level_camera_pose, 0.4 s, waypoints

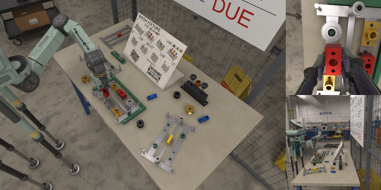R -215 861 648, 0 100 1, 73 0 68, 28. Base. Camera 958, 0 81 58, 100 0 0
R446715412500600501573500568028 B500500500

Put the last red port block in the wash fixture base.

R449723404500600500577500564018
